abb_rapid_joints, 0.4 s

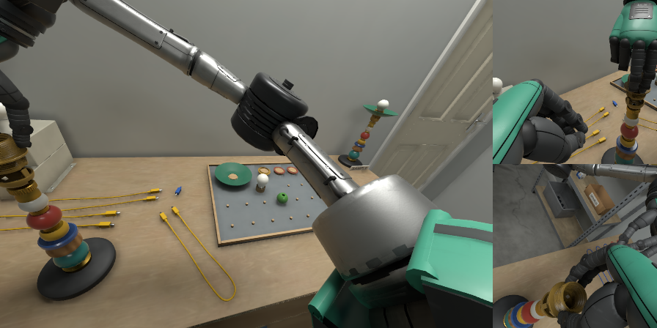R joints 115 17 -74 68 120 -86 -44, 527 45 318, 0 0 -100, -21 98 0, 30, tips 15 23 124, 24 68 126, 6 68 125, -11 43 56, -22 42 51. L joints 75 46 -24 81 108 -88 -4, 565 209 317, -23 -57 -79, -73 63 -25, 0, tips 14 -42 123, 22 -52 126, 4 -52 125, -12 -51 122, -28 -53 109. Torso joints 163. Base. Head -41 24. Camera 173 -60 472, 58 -60 -55, -64 -76 15
T_ROB_R: MoveAbsJ [114.7,16.7,-73.5,67.5,119.9,-86.4,-44.3], vmax, fine, tool0;
T_ROB_R: g_MoveTo 30.2;
T_ROB_R: Set_thumb [14.8,22.8,124.3];
T_ROB_R: Set_index [23.6,68.0,125.7];
T_ROB_R: Set_middle [6.4,68.1,125.2];
T_ROB_R: Set_ring [-10.5,43.1,56.0];
T_ROB_R: Set_little [-22.0,42.1,50.9];
T_ROB_L: MoveAbsJ [75.5,46.4,-23.7,80.9,107.9,-87.7,-3.8], vmax, fine, tool0;
T_ROB_L: g_MoveTo 0.0;
T_ROB_L: Set_thumb [14.2,-42.5,123.3];
T_ROB_L: Set_index [21.8,-51.7,125.7];
T_ROB_L: Set_middle [3.7,-51.7,124.9];
T_ROB_L: Set_ring [-12.4,-51.0,121.8];
T_ROB_L: Set_little [-28.0,-53.1,109.4];
Set_torso [163.2];
Set_base [0.0,0.0,0.0];
Set_head [-40.9,24.0];

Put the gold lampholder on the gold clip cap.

T_ROB_R: MoveAbsJ [114.5,17.9,-73.8,69.7,118.8,-84.5,-41.3], vmax, fine, tool0;
T_ROB_R: g_MoveTo 15.3;
T_ROB_R: Set_thumb [18.0,57.7,111.4];
T_ROB_R: Set_index [20.9,47.7,118.7];
T_ROB_R: Set_middle [5.8,51.8,119.0];
T_ROB_R: Set_ring [-10.7,43.4,55.9];
T_ROB_R: Set_little [-21.4,41.3,51.5];
T_ROB_L: Set_thumb [15.2,-45.5,123.3];
T_ROB_L: Set_index [21.3,-49.3,125.0];
T_ROB_L: Set_middle [3.7,-51.9,124.8];
T_ROB_L: Set_ring [-12.4,-51.9,121.8];
T_ROB_L: Set_little [-27.9,-53.1,109.4];
